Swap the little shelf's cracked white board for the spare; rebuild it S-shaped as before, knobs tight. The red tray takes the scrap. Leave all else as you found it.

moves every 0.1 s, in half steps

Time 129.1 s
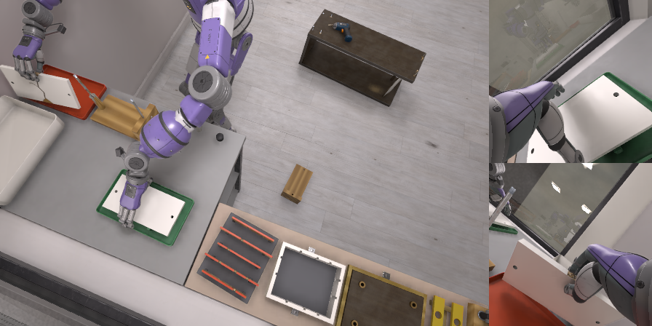C570 R314705408486585449487447416008t513536622i521558624m504559623r487559622e345650518 L416726295503600499541500591096t515535608i521371608m504372610r487371606e482647355

hold
R504502505496504500500t507540477
R506508510494510500500
R509514518489516500500
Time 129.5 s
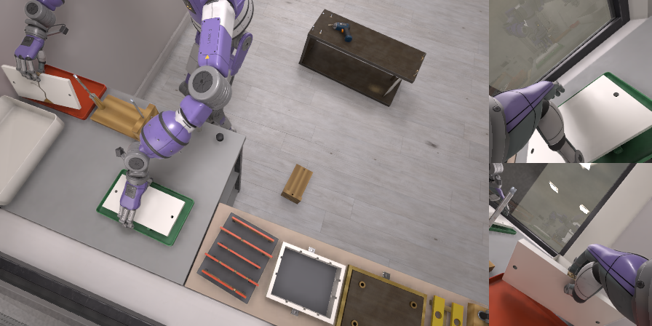C570 R314706409484584447484445418008t514536623i521558624m504559623r487559622e347653520 L416726295503600499541500591096t515535608i521371608m504372610r487371606e482647355

R510514520487518501500
R509520518489516500500
R504520511490512502500
R500520506t508540476
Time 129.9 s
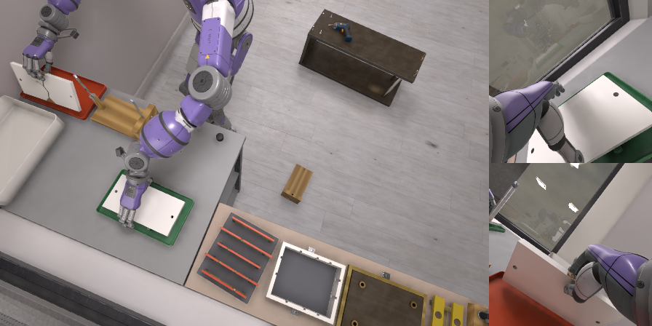C570 R315709412478579443476439424008t514536623i521558624m504559623r487559622e354664525 L416726295503600499541500591096t515535608i521371608m504372610r487371606e482647355

R502522506494502502500
R501518502
R501522504496500501500
hold
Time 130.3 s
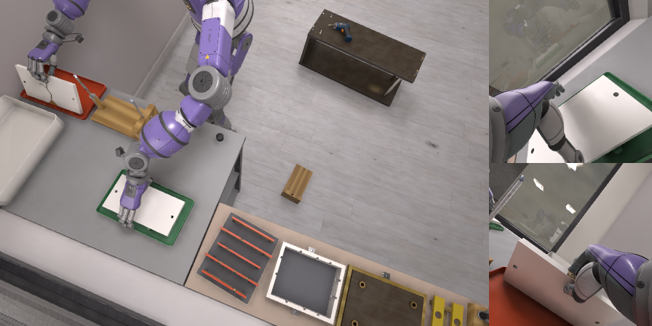C570 R316714413477578441476437426008t514536623i521558624m504559623r487559622e359671525 L416726295503600499541500591096t515535608i521371608m504372610r487371606e482647355

R501504502
hold
hold
R504502499493498503500
